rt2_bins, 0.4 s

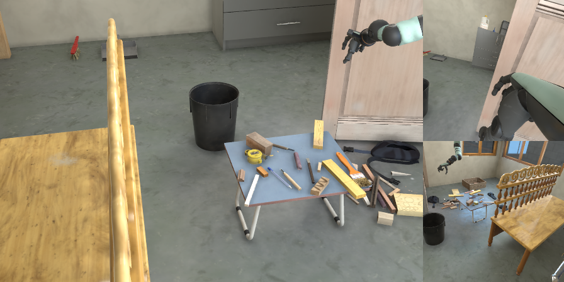R 186 -313 559, 27 -32 -91, -36 -91 21, 43, tips 15 5 123, 24 82 117, 5 44 74, -11 40 66, -27 38 60. Base. Camera 1032 1367 1330, -15 -83 -55, -98 18 -2

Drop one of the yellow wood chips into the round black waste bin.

0 132 141 122 91 128 145 203 128 139 121 127 117 126 128 128 128 128 128 128 128 128 128 128 128 128
